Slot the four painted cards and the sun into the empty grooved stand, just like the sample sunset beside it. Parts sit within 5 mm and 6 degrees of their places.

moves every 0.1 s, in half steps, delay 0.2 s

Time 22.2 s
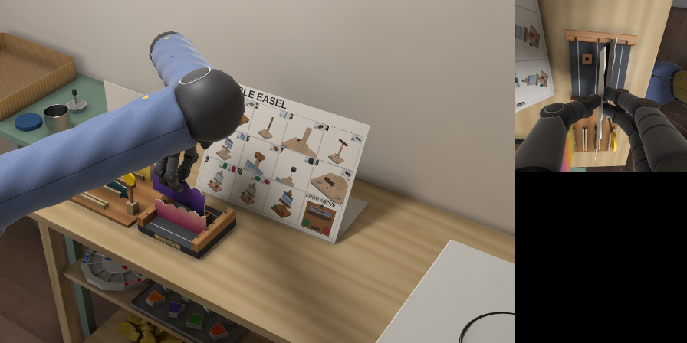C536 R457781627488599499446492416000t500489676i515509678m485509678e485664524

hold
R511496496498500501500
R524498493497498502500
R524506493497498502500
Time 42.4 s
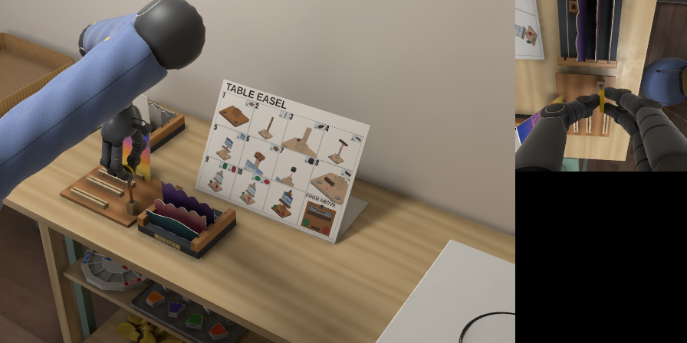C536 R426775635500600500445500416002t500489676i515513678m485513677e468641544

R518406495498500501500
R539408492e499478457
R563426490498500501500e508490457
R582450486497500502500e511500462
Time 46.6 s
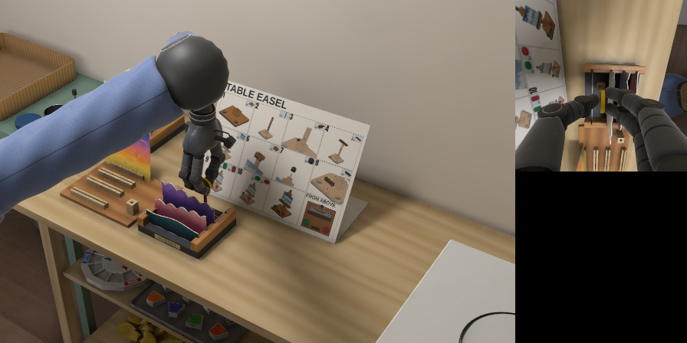C536 R474781626499600497443496418008t500485677i515516678m485516677e479651527

Rt500499500
Rm500500501
hold
hold
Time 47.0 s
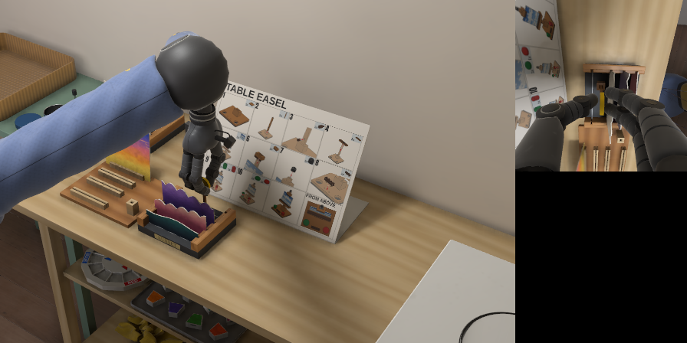C536 R474781626499600497443496418010t500483677i515516678m485515678e479651527

R496480497t500498500i500502500m500502500
R496462500
R490444506
R478436517e488480507
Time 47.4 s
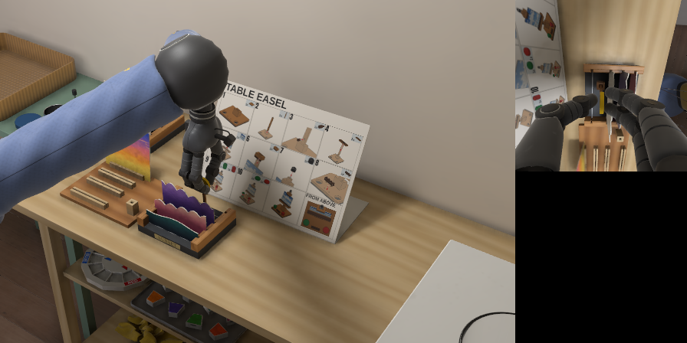C536 R473778626499600497443496418013t500481677i515517678m485517678e478649526

R457448538
R438466558500500500500
R427480571502500499500
R425486570
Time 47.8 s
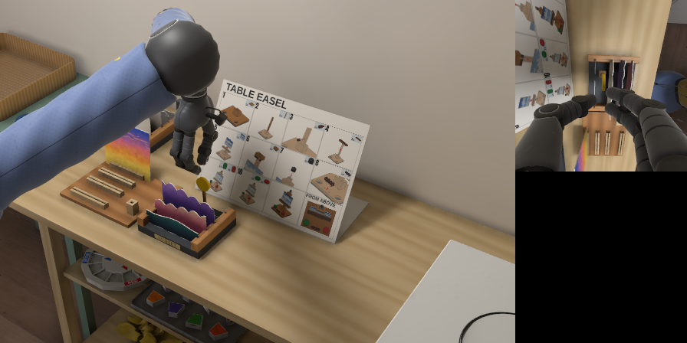C536 R465767634499600497443497418014t500481677i515517678m485518678e473643533

R425490567503500501500
R426494569
R428496568503498501500
R426496569e467502572
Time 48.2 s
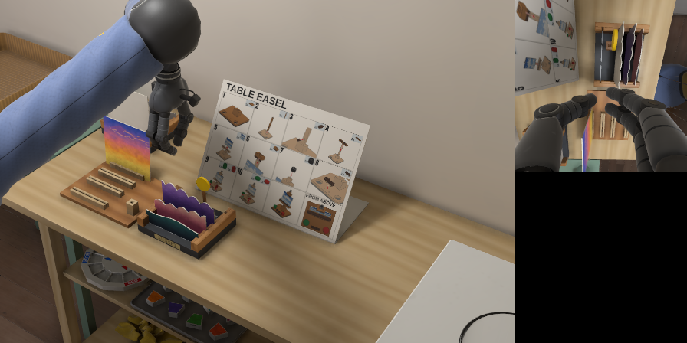C536 R449766650499600498443498418014t500481677i515517678m485518678e465639549

R426496569e467506572
R428498568504500500500e477520568
R431498564e484532564
R435498560e475526562
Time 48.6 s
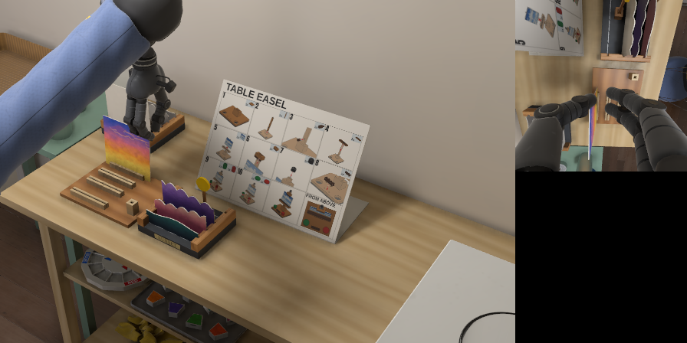C536 R433766666500600499444499417014t500481677i515517678m485518678e457639565

R443500553e468514557
R449500547502498499500e468508550
R461502533
R476506518
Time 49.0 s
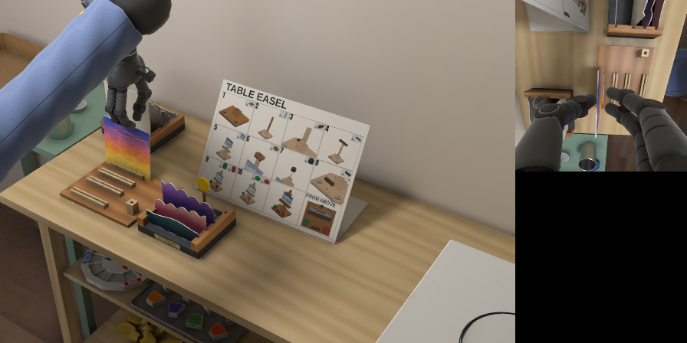C536 R421767678500600499445499417014t500481677i515517678m485518678e450641577

R488502507
R496498500
hold
hold
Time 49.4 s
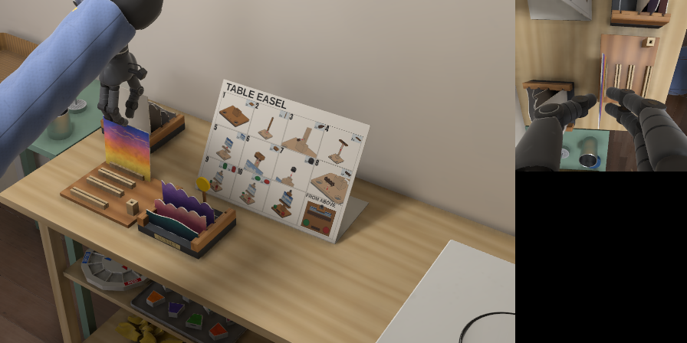C536 R418768681500600500445500417014t500481677i515517678m485518678e447642580

R497508499
R496520500502500499500
R495528498
R496530497
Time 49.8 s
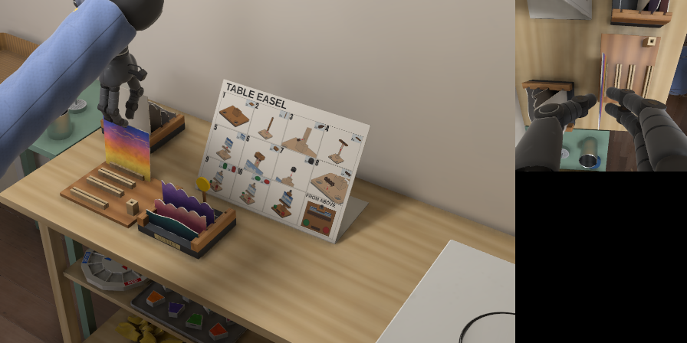C536 R417771681500600500445500417014t500481677i515517678m485518678e448643581

R499524498
R499518498
R496508497
hold
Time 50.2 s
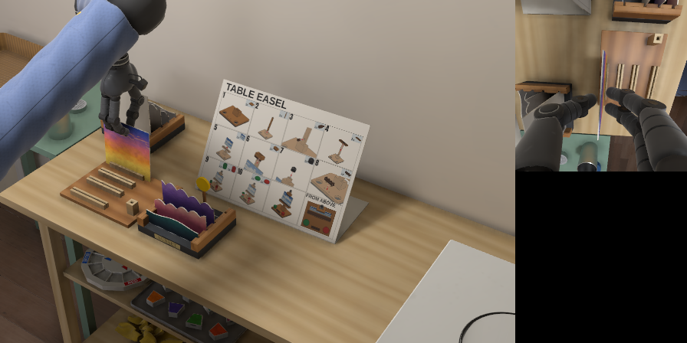C536 R417777681500600500445500417014t500481677i515517678m485518678e448646582

hold
Rt500504500i500496500m500495500
Rt500505500i500495500
Rt500505500i500495500m500495500
Rt500505500i500495500m500494500
